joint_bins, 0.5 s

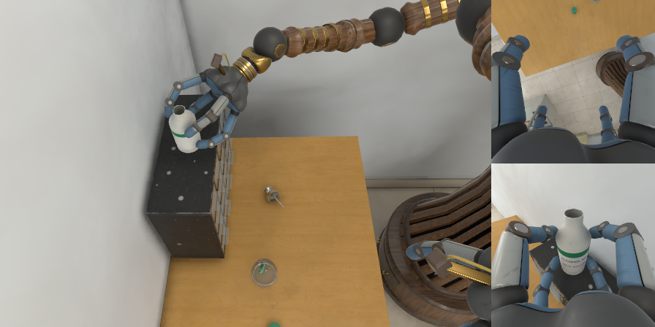R joints 6 63 -45 64 51 -40 120, 1032 140 431, 70 64 -31, 39 -71 -59, 82, tips 0 -51 178, 51 2 178, 1 50 179, -50 -1 178. L joints -11 113 78 97 -107 -101 28, 572 595 552, 13 -4 -99, 44 -89 10, 195, tips 0 110 179, 110 0 179, 0 -110 179, -110 0 179. Torso joints 500. Camera 828 716 1114, 7 -57 -82, -100 -3 -7

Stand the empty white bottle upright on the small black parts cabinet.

115 118 135 101 141 161 120 88 128 128 128 128 128 128 128 128 128 128 128 128 128 128 128 128 128 128 128 255 128 128 128 128 128 128 128 128 128 128 128 128 128
